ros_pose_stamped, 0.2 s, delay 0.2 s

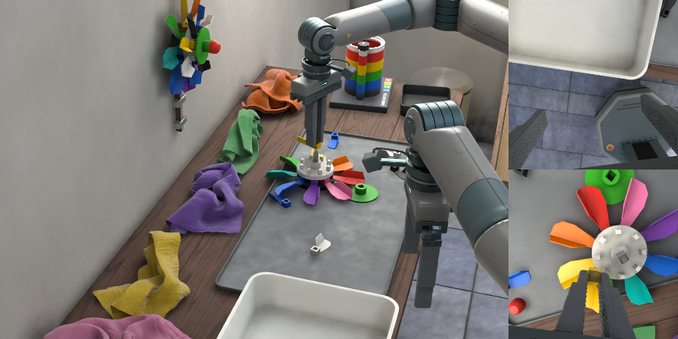R 626 -460 91, -1 0 -100, 68 74 -1, 15. L 492 231 227, 0 0 -100, 0 -100 0, 128. Camera 720 1313 1048, 2 -86 -51, -100 -3 0
right_pose: {position: {x: 0.6261, y: -0.4596, z: 0.0908}, orientation: {x: -0.364, y: -0.932, z: 0.002, w: 0.004}}
right_gripper: {position: 0.0152}
left_pose: {position: {x: 0.4923, y: 0.2313, z: 0.2273}, orientation: {x: -1.000, y: 0.000, z: 0.001, w: 0.002}}
left_gripper: {position: 0.1280}

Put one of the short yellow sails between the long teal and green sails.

right_pose: {position: {x: 0.6611, y: -0.4285, z: 0.0824}, orientation: {x: -0.241, y: -0.971, z: 0.001, w: 0.000}}
right_gripper: {position: 0.0000}
left_pose: {position: {x: 0.4923, y: 0.2316, z: 0.2271}, orientation: {x: -1.000, y: 0.000, z: 0.000, w: 0.001}}
